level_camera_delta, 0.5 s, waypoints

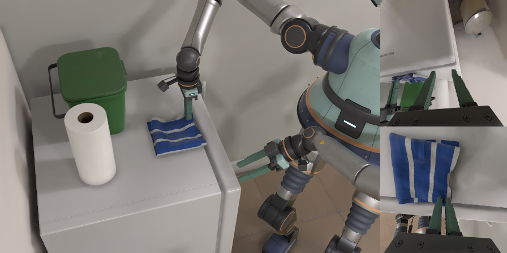R 3 1078 1038, 0 100 -1, -28 1 96, 7. L 162 1068 802, -79 62 -2, 3 0 -100, 40. Camera 1113, 1 74 67, 100 -1 0

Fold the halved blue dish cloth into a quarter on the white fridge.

R500514501500500500497 L500500500
